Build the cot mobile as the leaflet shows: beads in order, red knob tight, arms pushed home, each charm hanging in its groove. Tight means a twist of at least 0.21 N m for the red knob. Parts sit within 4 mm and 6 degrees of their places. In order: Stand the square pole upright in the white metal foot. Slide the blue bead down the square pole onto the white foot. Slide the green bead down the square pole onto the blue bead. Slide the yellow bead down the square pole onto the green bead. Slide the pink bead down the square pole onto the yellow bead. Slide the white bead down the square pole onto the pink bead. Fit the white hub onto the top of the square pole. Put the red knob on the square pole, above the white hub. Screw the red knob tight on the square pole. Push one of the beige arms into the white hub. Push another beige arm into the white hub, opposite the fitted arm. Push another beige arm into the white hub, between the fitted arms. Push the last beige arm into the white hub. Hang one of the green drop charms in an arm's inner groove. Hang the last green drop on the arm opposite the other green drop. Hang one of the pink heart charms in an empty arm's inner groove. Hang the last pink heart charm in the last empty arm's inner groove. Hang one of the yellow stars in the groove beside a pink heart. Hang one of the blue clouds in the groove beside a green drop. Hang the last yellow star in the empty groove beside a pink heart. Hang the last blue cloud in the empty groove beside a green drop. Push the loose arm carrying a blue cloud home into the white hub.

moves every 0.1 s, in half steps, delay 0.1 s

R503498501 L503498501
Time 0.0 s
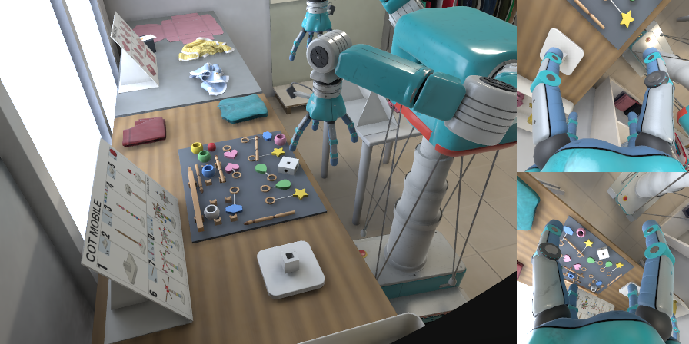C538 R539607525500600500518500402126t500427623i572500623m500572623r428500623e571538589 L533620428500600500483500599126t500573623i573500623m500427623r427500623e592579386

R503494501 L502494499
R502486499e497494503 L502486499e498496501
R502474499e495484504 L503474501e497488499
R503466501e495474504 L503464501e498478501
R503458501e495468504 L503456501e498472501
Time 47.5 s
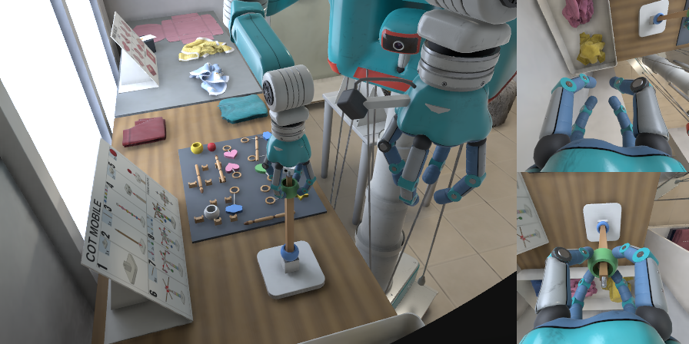C538 R513622392501600500585499447038t500474623i526500623m500525623r475500623e493551460 L545567328500600500426500568030t500522623i522500623m500478623r478500623e607530362

R501512504489500498500i496501499r504501499
R499502504480500496500i496501499r504501499
R500498506468500494500i496501499r504501499
R501498508459500491500i496501499r504501499
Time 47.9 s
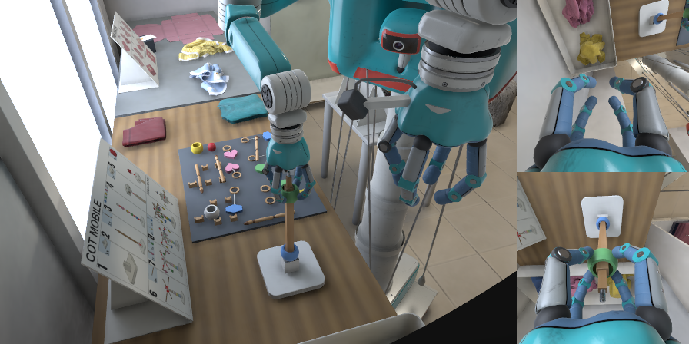C538 R513625392503599489585491448038t500474623i526500623m500525623r475500623e489553463 L545567328500600500426500568030t500522623i522500623m500478623r478500623e607530361

R499498509454500488500i496501499r504502499
R499500509454500488500i496501499r504502498
R500498506454500490500i496501499m500496499r504502498
R502498506458500489500i496501499r505502498
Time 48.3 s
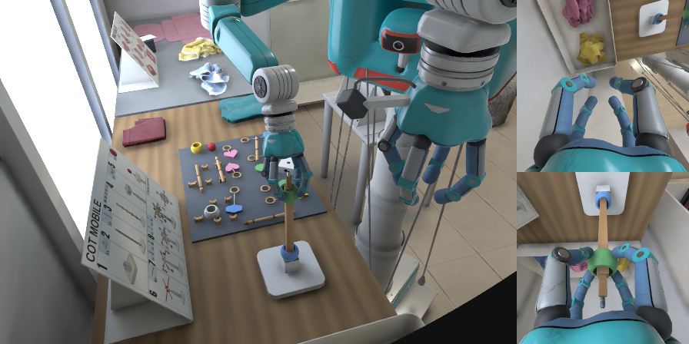C538 R512625393510589456583468454039t500474623i527500623m500526623r474500623e477555477 L545567328500600500426500568030t500522623i522500623m500478623r478500623e607530362

R502498506467500490500t500502500i496501499r505502498e478552552
R501500504477500495500i496502499m500496499r506502498e489560542
R501502502496500499500i496502499r506502498e501538515
R502508499511500502500i496502499r507502497e509510489
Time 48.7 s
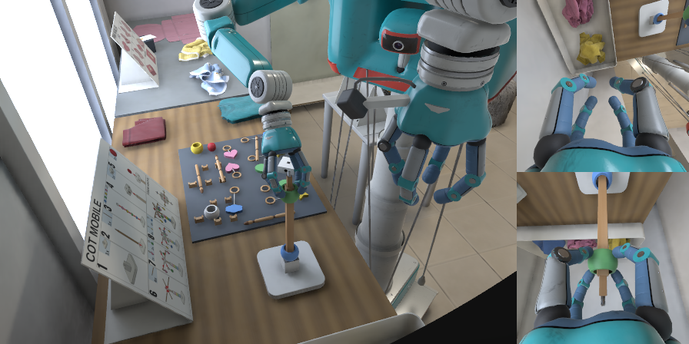C538 R513625393515578439581455462041t500473623i527500622m500528624r472500624e472565488 L544567328500600500426500568030t500522623i522500623m500478623r478500623e607530362

R503526497516500505500i496502499m499494497r507502497
R501546497516500505500i496502499m499493497r506502498
R500560500510500503500i496502499m499494498r506502498
R501570504i496502499r506502498
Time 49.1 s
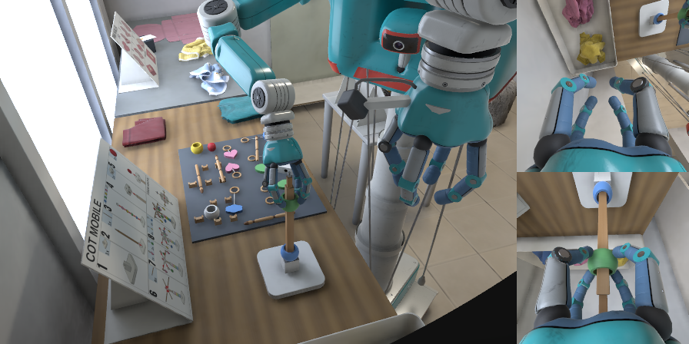C538 R513632392513585448582462458040t500473623i527500623m500526623r473500623e475567484 L545567328500600500426500568030t500522623i522500623m500478623r478500623e607530361

R503574503i496502499m499496499r506502498
R503574501i496502499m499496499r506502499e519540494
R501576502i496502499m499495499r506502499
R501572502i496502499m499495499r505502499
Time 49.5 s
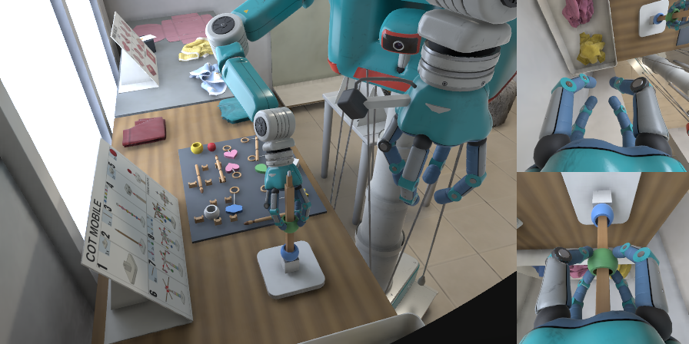C538 R513649392513585449582462457040t500473623i527500623m500526623r474500623e479577483 L545567328500600500426500568030t500522623i522500623m500478623r478500623e607530362

R501562502i496502499m499495498r506502498
R501548502i496502499m499496499r506502498
R503534501i496502499m499496498r505502498
R503520501i496502499m499496499r505502498
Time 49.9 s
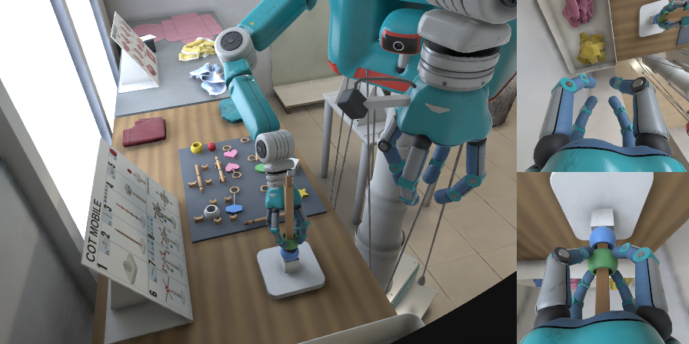C538 R513663393513585449582462457040t500473623i527500623m500526623r474500623e484585482 L545567328500600500426500568030t500522623i522500623m500478623r478500623e607530362

R501508502i496502499m499495498r505502498
Ri496502499m499495499r505502498
Ri497502499m499496499r505502498
Ri497502499m499496499r506502498
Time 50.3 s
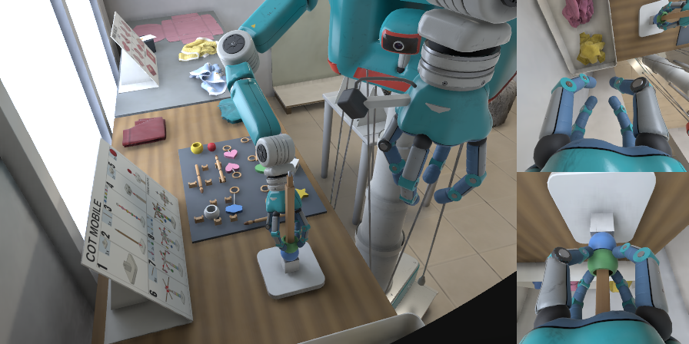C538 R513664392513585449582462457040t500473623i527500622m500527623r473500623e485587482 L545567328500600500426500568030t500522623i522500623m500478623r478500623e607530362

Rt500502499i498501499m499496499r504501499
R501500502t500501500i499500500m500499500r501500500
Rt500499500i501500500m500501500r499500500
Rt500498500i502500500m500502500r498500500
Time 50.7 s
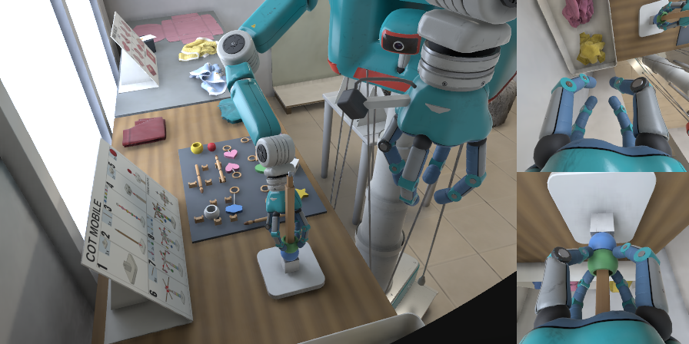C538 R513664392513585449582462457041t500473623i527500622m500527623r473500623e485587482 L545567328500600500426500568030t500522623i522500623m500478623r478500623e607530362

Rt500496500i503500500m500503500r497500500
Rt500495500i504500500m500504500r496500500
Ri504500501m500504500r496500500
hold
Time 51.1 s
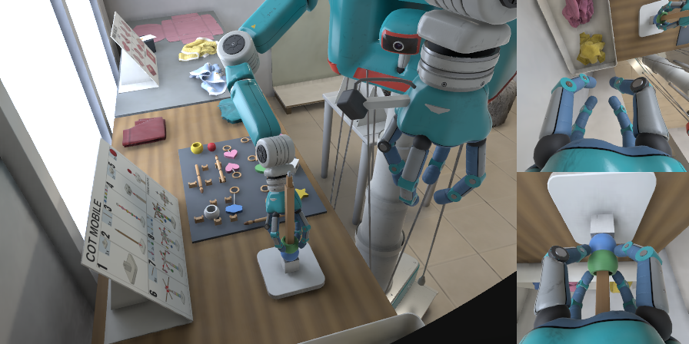C538 R513665392513585449582462457049t500468623i531500622m500531623r469500623e485587482 L545567328500600500426500568030t500522623i522500623m500478623r478500623e607530362

Rr498500500
hold
R501494502
R498482513
